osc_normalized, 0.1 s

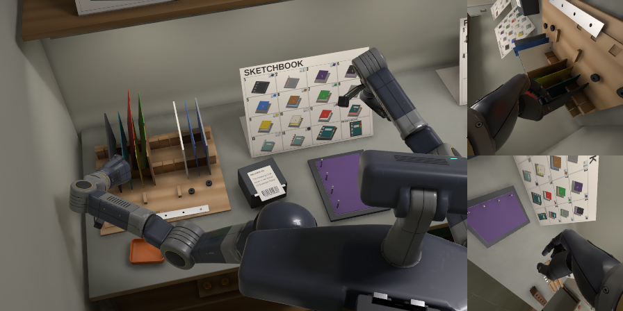R 621 19 290, -10 -65 -75, 73 47 -50, 9, tips 15 30 124, 15 64 126, 6 44 74, -10 40 66, -21 39 60. L 394 774 143, 65 57 -51, -59 79 13, 0, tips 15 -38 124, 23 -54 125, 6 -53 124, -10 -42 59, -22 -41 54. Base. Camera -494 141 1422, 61 18 -77, 23 -97 -4

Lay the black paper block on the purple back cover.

[0.000, 0.000, 0.000, 0.000, 0.000, 0.000, 0.81, 0.000, 0.000, 0.000, 0.000, 0.000, 0.000, 0.000, 0.000, 0.000, 0.000, 0.000, 0.000, 0.000, 0.000, 0.000, 0.000, 0.000, 0.000, 0.000, 0.000, 0.000, 1.00, -0.004, 0.047, 0.032, 0.007, -0.021, 0.013, 0.002, -0.022, 0.018, -0.002, -0.007, -0.010, -0.002, -0.002, -0.007, 0.000, 0.000, 0.000]
